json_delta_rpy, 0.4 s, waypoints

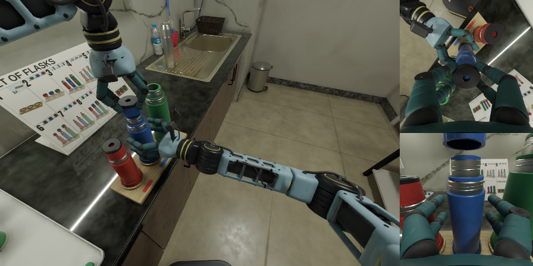R 474 165 995, 43 90 0, 90 -43 0, 75, tips 19 -46 131, 19 45 131, -19 46 131, -19 -46 131. L 474 169 1117, -1 1 -100, -29 96 1, 29, tips 19 23 130, 19 -23 131, -19 -25 131, -19 24 131. Base. Camera 134 -2 1367, 68 -2 -74, -3 -100 0

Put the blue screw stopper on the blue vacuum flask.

{"right": {"position": {"x": -0.1, "y": 0.5, "z": 0.2}, "rotation": {"roll": -0.1, "pitch": 0.0, "yaw": 0.0}, "thumb": {"thumb_x": 0.0, "thumb_y": -0.1, "thumb_z": -0.1}, "index": {"index_x": 0.0, "index_y": 0.4, "index_z": -0.2}, "middle": {"middle_x": 0.0, "middle_y": 0.4, "middle_z": -0.2}, "ring": {"ring_x": 0.0, "ring_y": 0.1, "ring_z": 0.1}}, "left": {"position": {"x": 0.9, "y": -1.0, "z": -1.2}, "rotation": {"roll": -0.3, "pitch": -0.6, "yaw": 0.1}, "grip": 0.13, "thumb": {"thumb_x": -0.6, "thumb_y": -12.9, "thumb_z": -4.0}, "index": {"index_x": 0.0, "index_y": 21.2, "index_z": -8.3}, "middle": {"middle_x": 0.0, "middle_y": 22.3, "middle_z": -7.6}, "ring": {"ring_x": 0.0, "ring_y": -22.0, "ring_z": -8.5}}, "base": {"forward": 0.0, "left": 0.1, "turn_left": 0.0}}
